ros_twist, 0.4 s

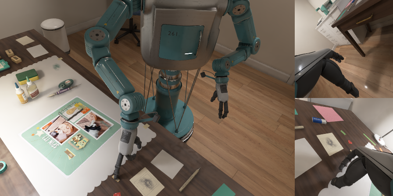R 654 -214 765, -12 19 -97, 88 -44 -20, 76, tips 20 5 124, 20 46 120, 3 148 108. L 330 207 695, 0 0 -100, -98 -18 0, 96, tips 15 12 123, 21 -106 124, 4 -106 125. Camera 1095 -197 1498, -72 4 -69, 1 100 4

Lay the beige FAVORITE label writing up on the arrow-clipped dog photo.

right_twist: {linear: {x: -0.054, y: 0.051, z: -0.001}, angular: {x: 0.00, y: 0.00, z: 0.02}}
right_gripper: {position: 0.075}
right_thumb: {thumb_x: 0.000, thumb_y: 0.000, thumb_z: 0.000}
right_index: {index_x: 0.000, index_y: 0.000, index_z: 0.000}
right_middle: {middle_x: 0.014, middle_y: -0.001, middle_z: -0.001}
left_twist: {linear: {x: 0.000, y: 0.000, z: 0.000}, angular: {x: 0.00, y: 0.00, z: 0.00}}
left_gripper: {position: 0.096}
left_thumb: {thumb_x: 0.000, thumb_y: 0.000, thumb_z: 0.000}
left_index: {index_x: 0.000, index_y: 0.000, index_z: 0.000}
left_middle: {middle_x: 0.000, middle_y: 0.000, middle_z: 0.000}
